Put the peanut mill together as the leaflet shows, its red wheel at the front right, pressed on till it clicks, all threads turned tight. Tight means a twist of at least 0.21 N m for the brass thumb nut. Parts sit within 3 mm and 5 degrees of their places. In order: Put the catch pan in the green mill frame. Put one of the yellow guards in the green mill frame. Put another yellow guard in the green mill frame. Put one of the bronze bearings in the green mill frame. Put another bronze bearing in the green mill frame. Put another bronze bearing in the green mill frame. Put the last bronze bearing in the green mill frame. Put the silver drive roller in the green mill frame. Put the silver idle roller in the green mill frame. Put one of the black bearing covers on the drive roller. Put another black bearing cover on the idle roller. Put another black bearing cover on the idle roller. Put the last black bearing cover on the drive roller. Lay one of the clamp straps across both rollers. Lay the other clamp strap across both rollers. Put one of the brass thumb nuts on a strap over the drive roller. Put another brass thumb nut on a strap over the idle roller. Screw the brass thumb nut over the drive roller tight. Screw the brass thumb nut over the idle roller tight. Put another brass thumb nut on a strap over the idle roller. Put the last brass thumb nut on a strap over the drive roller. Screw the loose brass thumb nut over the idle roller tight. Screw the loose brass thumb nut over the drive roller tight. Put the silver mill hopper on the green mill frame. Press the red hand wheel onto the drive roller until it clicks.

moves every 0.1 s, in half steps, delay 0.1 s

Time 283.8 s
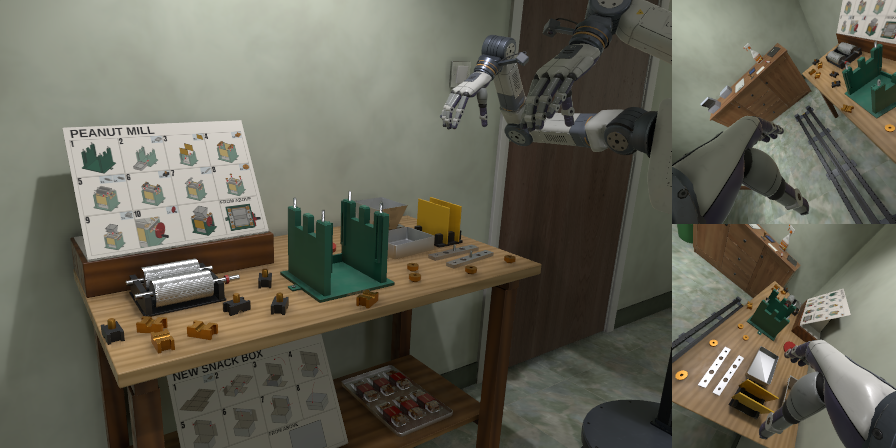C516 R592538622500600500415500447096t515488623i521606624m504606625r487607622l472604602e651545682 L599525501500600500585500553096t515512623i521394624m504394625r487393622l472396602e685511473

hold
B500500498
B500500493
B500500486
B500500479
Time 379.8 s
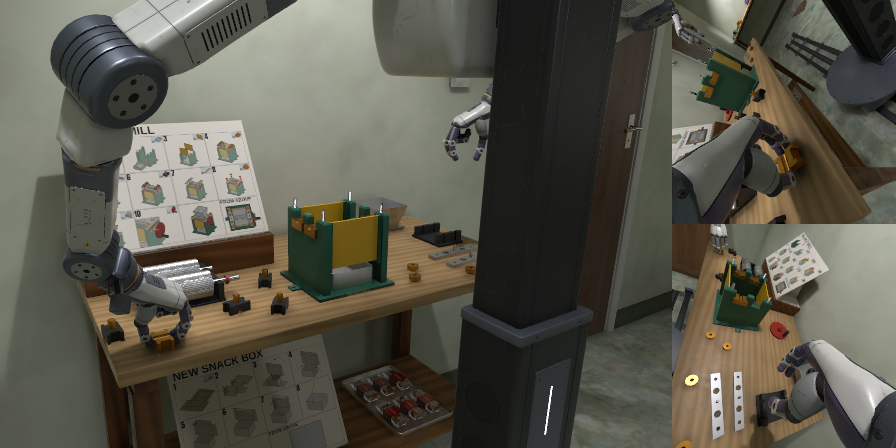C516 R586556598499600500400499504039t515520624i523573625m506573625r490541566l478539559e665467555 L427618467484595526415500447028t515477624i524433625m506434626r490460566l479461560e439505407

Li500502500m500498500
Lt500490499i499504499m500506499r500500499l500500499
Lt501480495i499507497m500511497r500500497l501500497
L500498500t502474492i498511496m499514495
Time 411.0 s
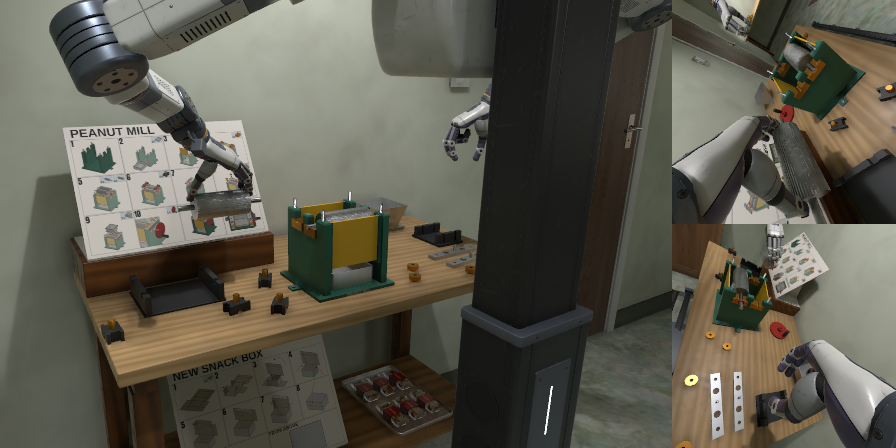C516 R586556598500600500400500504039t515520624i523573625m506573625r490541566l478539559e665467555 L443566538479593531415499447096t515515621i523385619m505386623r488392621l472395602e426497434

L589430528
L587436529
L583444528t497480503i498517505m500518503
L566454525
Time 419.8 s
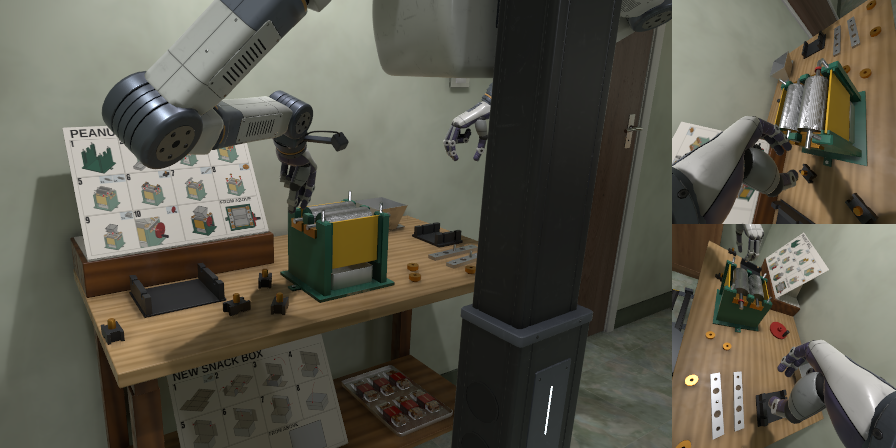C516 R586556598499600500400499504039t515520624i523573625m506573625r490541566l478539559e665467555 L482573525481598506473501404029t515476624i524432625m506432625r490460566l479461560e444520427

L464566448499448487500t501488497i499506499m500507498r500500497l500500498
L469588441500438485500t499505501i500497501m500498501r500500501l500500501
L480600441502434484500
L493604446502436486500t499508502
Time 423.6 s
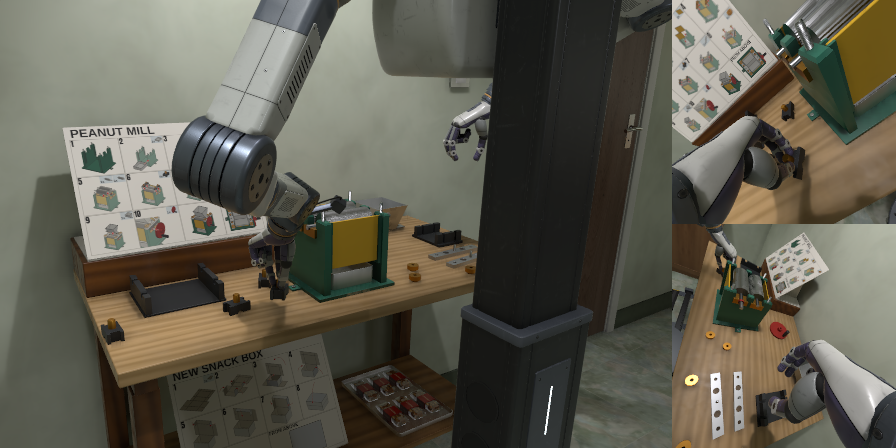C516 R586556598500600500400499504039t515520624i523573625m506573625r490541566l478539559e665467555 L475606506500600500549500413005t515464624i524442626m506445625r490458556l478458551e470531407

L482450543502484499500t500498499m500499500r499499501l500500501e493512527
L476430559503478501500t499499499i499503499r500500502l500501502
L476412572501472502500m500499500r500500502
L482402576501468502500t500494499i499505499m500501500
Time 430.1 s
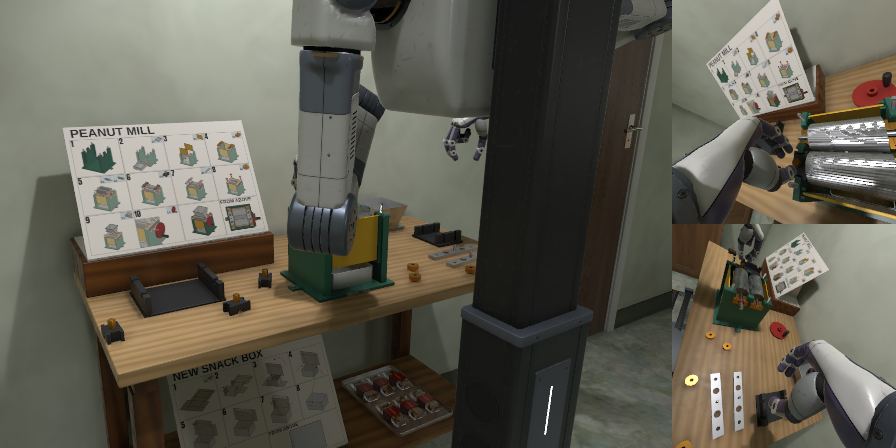C516 R586556598499600500400499504039t515520624i523573625m506573625r490541566l478539559e667472553 L492569532498600501590502457017t515469625i524437625m506437625r490460566l478461560e498559448

hold
L492498501500510500500t500505500i500495500m500496500
L479498498498524501500
L457506488498540501500m500496500
L441518476500552500500
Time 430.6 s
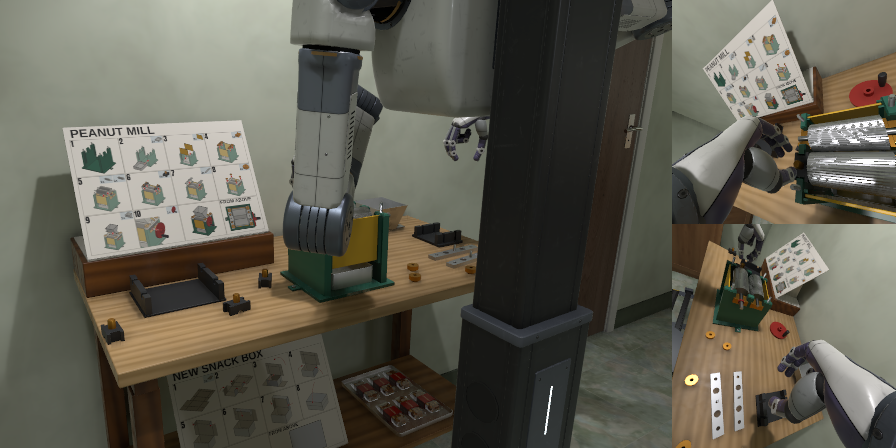C516 R586556598499600500400499504039t515520624i523573625m506573625r490541566l478539559e667472553 L490569532498600500585502447024t515473625i524433625m506434625r490460566l478461560e492559444

L441522472501548497500
L452520471501540497500
L464516479500530500500
L472516482500524500500
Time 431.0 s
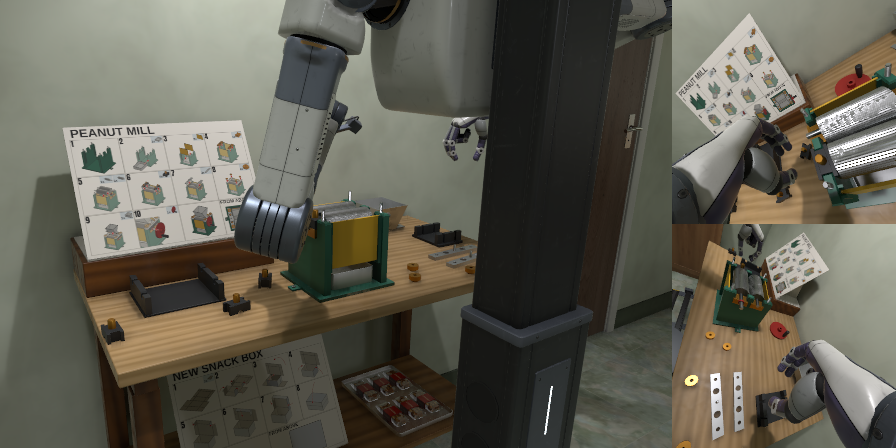C516 R585556597500600500400499504039t515520624i523573625m506573625r490541566l478539559e667472553 L480573527499600501567501426026t515474625i524432625m506432625r490460566l478461560e480555433

L471518480500524500500
L462526473500530500500e434460442
L448544462500544500500
L438564449499560498500
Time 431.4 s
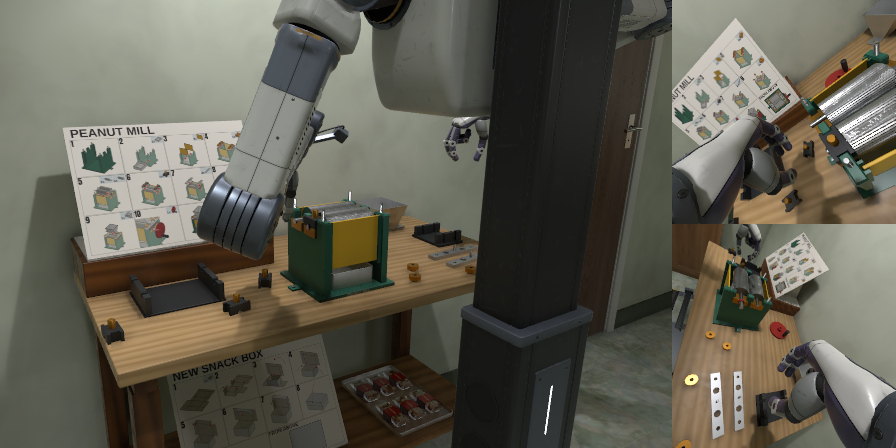C516 R586556598499600500400499504039t515520624i523573625m506573625r490541566l478539559e667472553 L473577523499600501552501414026t515474625i524432625m506432625r490460566l478461560e469550422

L434582442499568498500
L439592442499570498500
L446594443499566498500
L452584452499556498500
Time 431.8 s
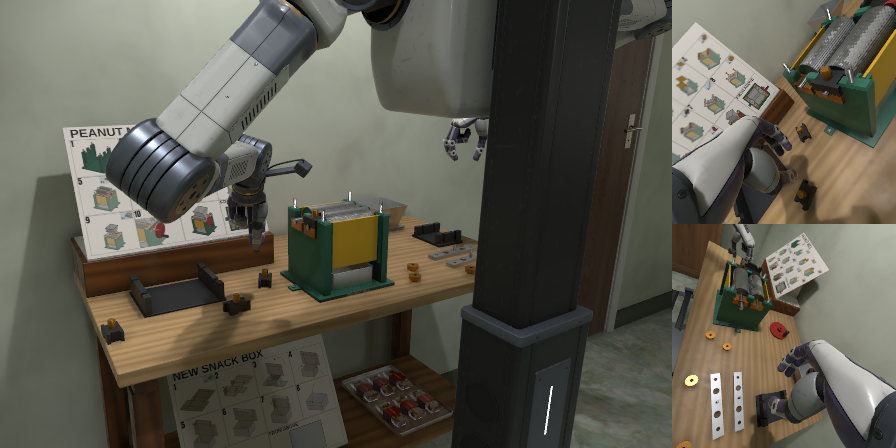C516 R586556597500600500400499504039t515520624i523573625m506573625r490541566l478539559e667472553 L461592512499600500510500400026t515474625i524432625m506432625r490460566l479461560e449530408

L463566462500542500500
L472546473500530500500
L486524484
L495510494
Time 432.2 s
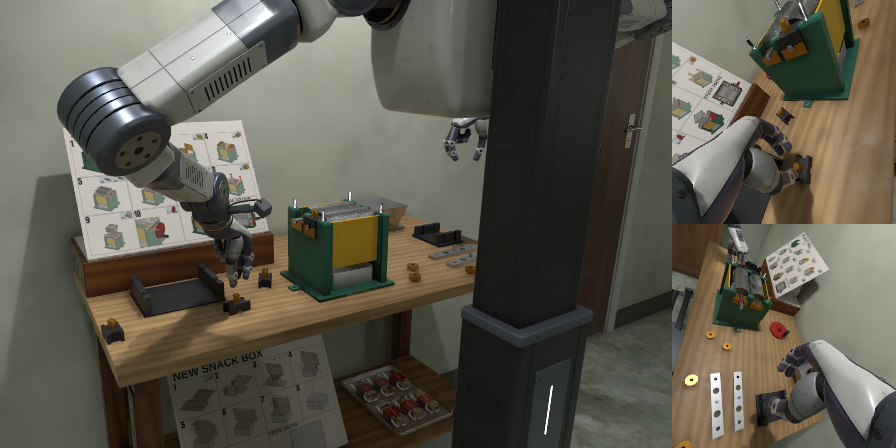C516 R586556598500600500400500504039t515520624i523573625m506573625r490541566l478539559e667472553 L454605505499600500478500402026t515474625i524432625m506432625r490460566l479461560e438519410

hold
hold
hold
L499514503500502500500
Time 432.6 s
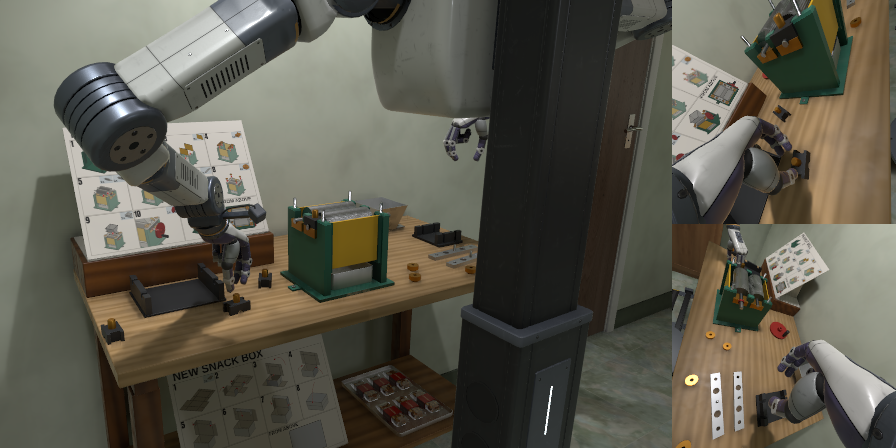C516 R586556598499600500400499504039t515520624i523573625m506573625r490541566l478539559e667472553 L453607504500600499476499403026t515474625i524432625m506432625r490460566l479461560e437518410

L500530504
L500538504
L499536503502500499500t500493500i500505500m500506500
L500526500m500510500
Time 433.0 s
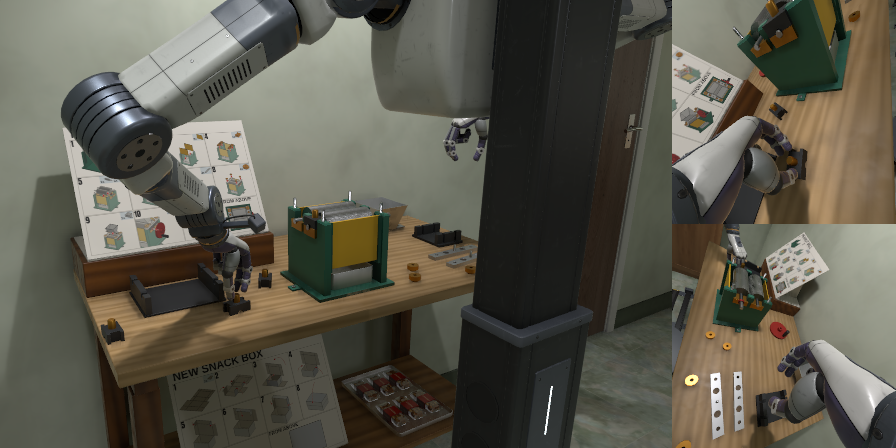C516 R586556598500600500400500504039t515520624i523573625m506573625r490541566l478539559e667472553 L453613504500600500475500403024t515473625i524433626m506434625r490460566l479461560e438521413

Lt500493500i500506500m500505500
L500502500t500495500i500506500m500505500
Lt500498500i500501500m500501500
Lt501492498i499504499m500505499r500500499l500500499
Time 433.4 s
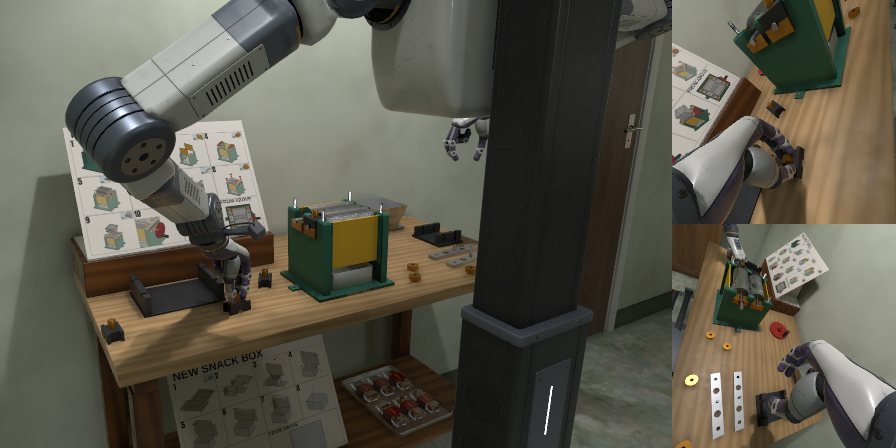C516 R586556598499600500400499504039t515520624i523573625m506573625r490541566l478539559e667472553 L453614504500600500475500403011t515466625i524440626m506441626r490460566l479461560e439522413

Lt502485495i498506498m499508497r500500497l501500497
Lt502484494i499507497m499508496
Lt501487495i499507498m499507497r500500497l501499497
Lt501489496m500506498r500500497l501500498
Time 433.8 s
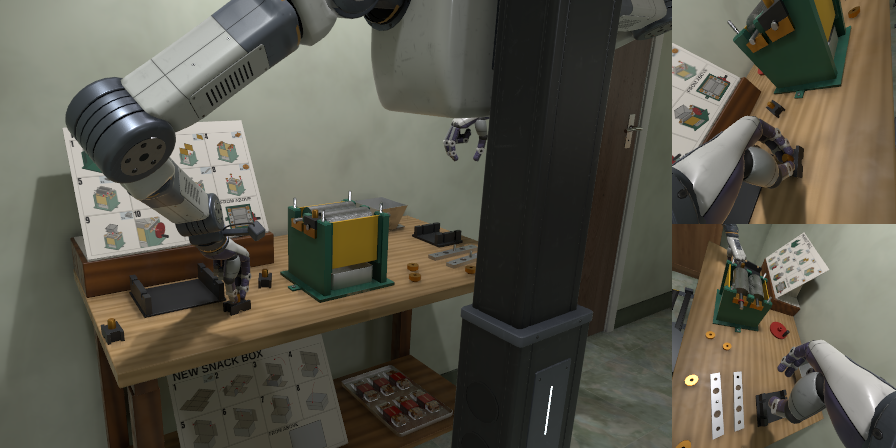C516 R586556598500600500400499504039t515520624i523573625m506573625r490541566l478539559e667472553 L453615504500600500475500403005t515462624i524441625m506444624r490460563l479460557e439522413

L500498500r500500497l500500498
L500486500r500500497l500500498
L500470500t500491497i499505498m500503498r500500497l500500498
L500460500t500493498m500502499l500499498
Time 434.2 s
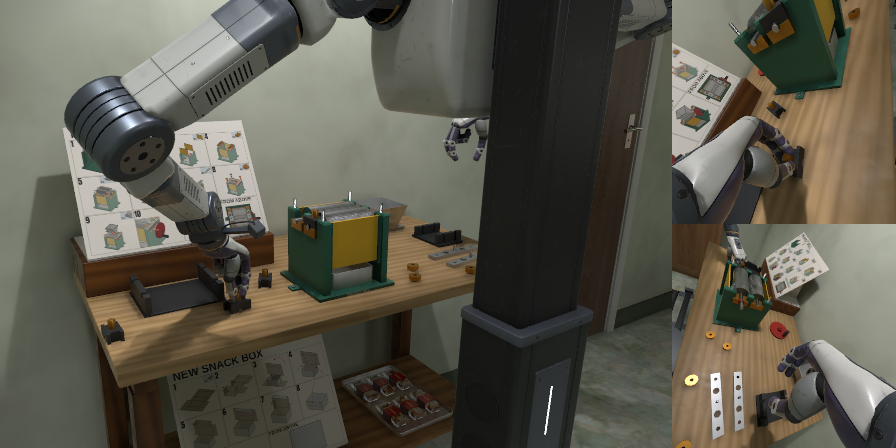C516 R586556598500600500400499504039t515520624i523573625m506573625r490541566l478539559e667472553 L453612504500600500475500403005t515463624i524441625m506444625r491460559l479460554e438521412

L499462498t499494498i499504499r499499498l500499498
L502476499t499495498
Lm500502499r500499499l500499499
Lt500496499i499503499r500498500
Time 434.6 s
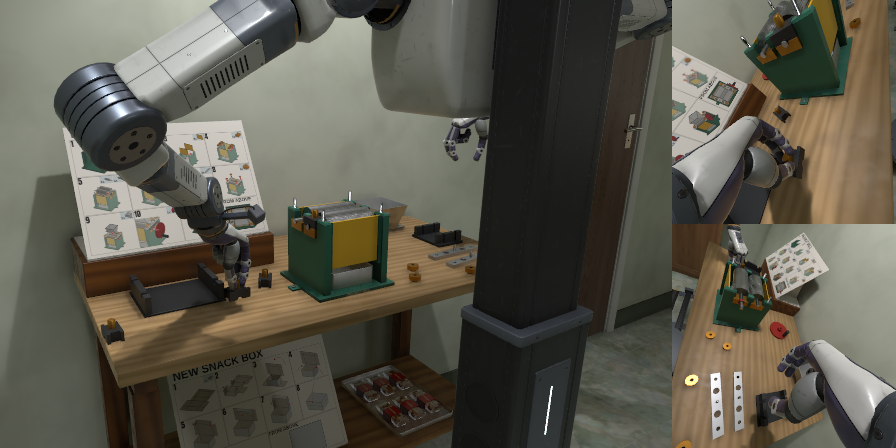C516 R586556598499600500400499504039t515520624i523573625m506573625r490541566l478539559e667472553 L453607504500600500475500403006t515463624i524441626m506444625r490459557l479459552e437518411

L498500501t500497500m500501500l500500501
Lt500496499r500499501
hold
L504492505500504500500t500497499i500502499r500501502l501501501
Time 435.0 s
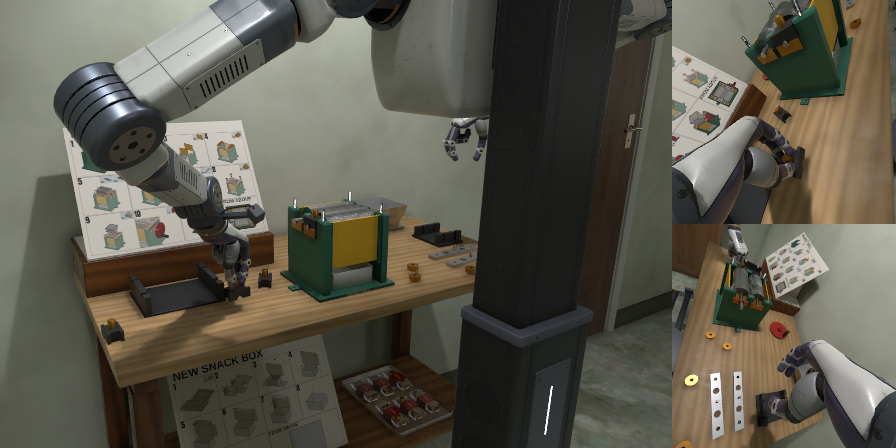C516 R586556598500600500400500504039t515520624i523573625m506573625r490541566l478539559e667472553 L453607504500600500475500403006t515464624i524441625m506444625r490458558l478459553e437518411

L509480511500510500500l501501501
L520460524500522500500l500501502
L529440535500534500500l500500501
L539420548499544498500
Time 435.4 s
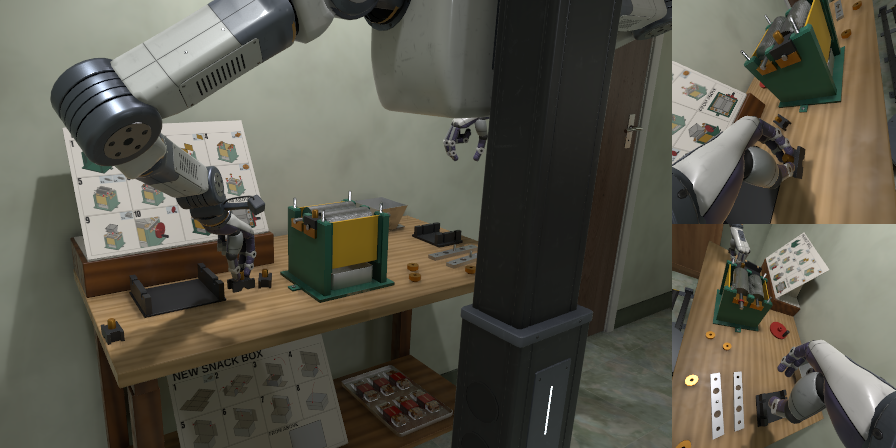C516 R586556598500600500400500504039t515520624i523573625m506573625r490541566l478539559e667472553 L455601507500600500466500406007t515464624i524441625m506444625r490459560l478460554e435517412

L546404558497554499500
L553396564499558498500
L556392565499562498500t500496499i499503499
L558394566499562498500t500495499
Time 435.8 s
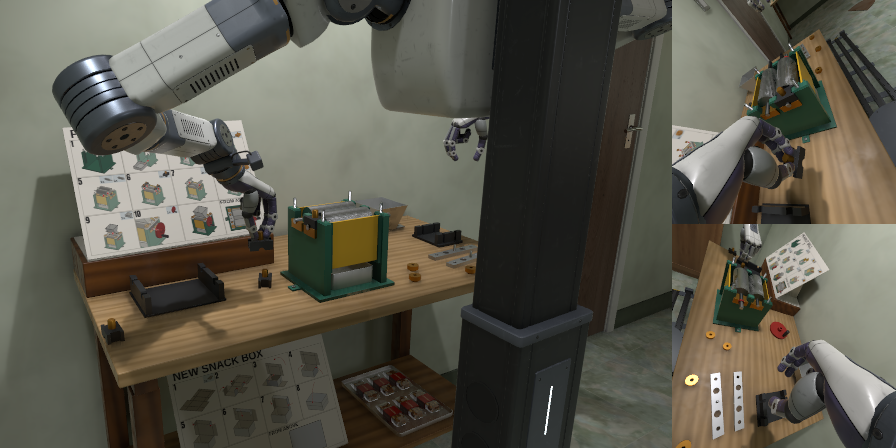C516 R586556598500600500400500504039t515520624i523573625m506573625r490541566l478539559e667472553 L466580520500600500430500428007t515464624i524441625m506444625r490459560l478460554e430516427

L562398569499562498500l500500499
L567406571499558498500m500502499r500499499
L572412573497558499500t500496499
L570424567497552499500t500498499i499502499m500501499l501500500
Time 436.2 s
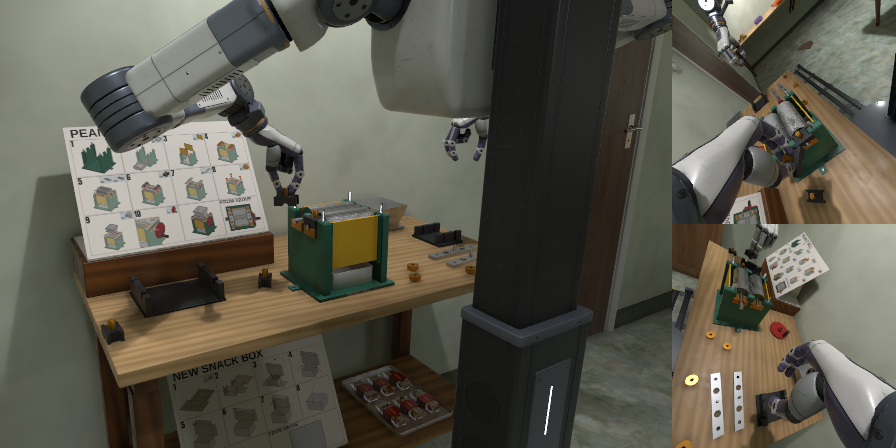C516 R586556598500600500400500504039t515520624i523573625m506573625r490541566l478539559e667472553 L480560534501600499407500463006t515464624i524441625m506444625r490458559l478460554e430519452

L564438559500544500500r500501501l501500501
L553456544500534500500i500501500r500501502l501500502
L539470533500524500500t500495499i500503500
L529480526499518498500t500493498i499504499m500502499r500500499l500500499
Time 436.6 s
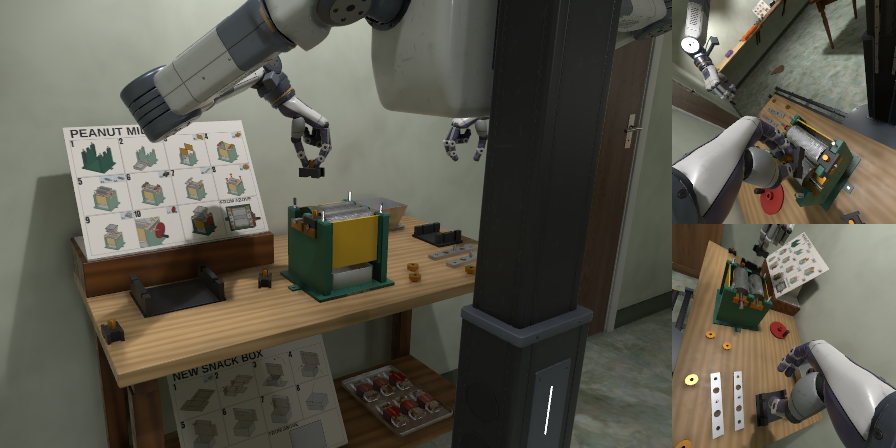C516 R586556598500600500400500504039t515520624i523573625m506573625r490541566l478539559e667472553 L491551544500600498401500488007t514464624i524441625m506443625r490459561l479460555e434518472

L528482523499516498500
L533482525500518500500t500495498r500499498
L539480533500520500500t501496499l500499499
L554484546500530500500
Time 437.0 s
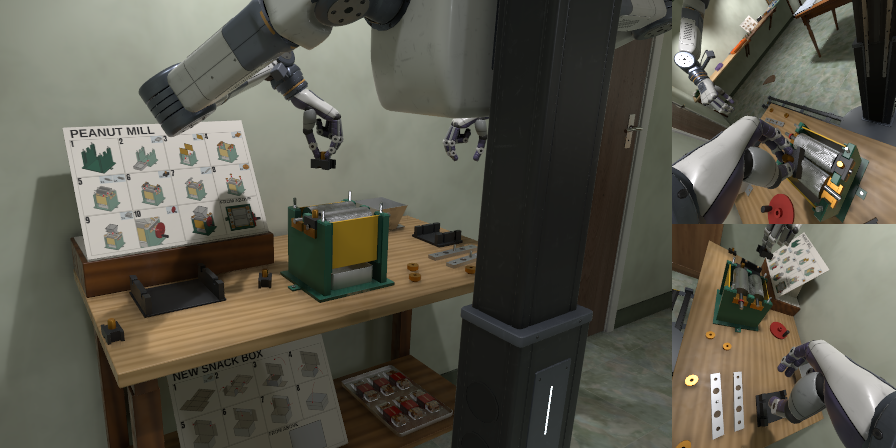C516 R586556598500600500400500504039t515520624i523573625m506573625r490541566l478539559e667472553 L496547548500600498400500499006t514463624i523441625m506443625r490458559l479460554e437517479

L574494563500544500500
L581526567500548500500t500495499
L568568559500542500500t500494498r499500499
L544592539500530500500t500493498l500500499
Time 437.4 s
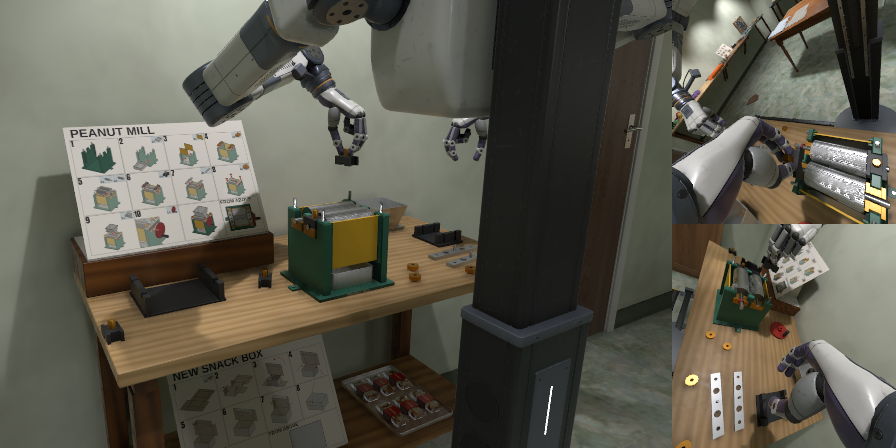C516 R586556598500600500400500504039t515520624i523573625m506573625r490541566l478539559e667472553 L511552561500600497405501530006t514464624i523441625m506444625r490458559l478459553e454515501

L527592525500522500500i499504499e553514531
L515574513501514502500t500494498r500499499e536510517
L506554508
L503534503502502499500
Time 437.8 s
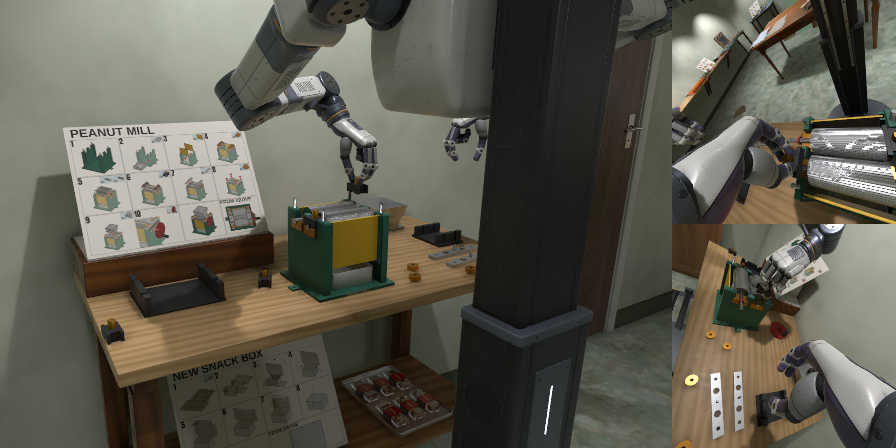C516 R586556598500600500400500504039t515520624i523573625m506573625r490541566l478539559e667472553 L515567564499600497409500541006t514463624i523441625m506444625r490457557l478459552e463517506

Lt500497499i500503499m500501500r500500501
Lr500501501l501500501
Lr500501502l501500502
hold
